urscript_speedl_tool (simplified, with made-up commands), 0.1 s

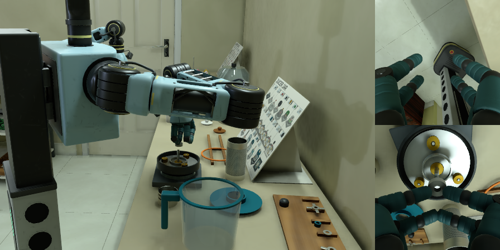R 2 410 1065, 12 99 -1, 18 -1 98, 11, tips 19 -14 109, 19 14 108, -19 6 109, -19 -6 109. L -271 306 1442, 0 100 0, 85 0 -53, 42, tips 18 29 131, 19 -29 131, -19 -29 131, -19 29 131. Base. Camera 521, 1 31 95, 100 -2 0

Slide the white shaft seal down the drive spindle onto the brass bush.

right: speedl(in_tool([-0.001, -0.001, 0.007, 0.00, 0.00, 0.00]), a=5)
right: rq_move(255)
right: set_thumb([0.000, 0.000, 0.000])
right: set_index([0.000, 0.000, 0.000])
right: set_middle([0.000, 0.000, 0.000])
right: set_ring([0.000, 0.000, 0.000])
left: speedl(in_tool([0.000, 0.000, 0.000, 0.00, 0.00, 0.00]), a=5)
left: rq_move(158)
left: set_thumb([0.000, 0.000, 0.000])
left: set_index([0.000, 0.000, 0.000])
left: set_middle([0.000, 0.000, 0.000])
left: set_ring([0.000, 0.000, 0.000])
set_base([0.000, 0.000, 0.00])
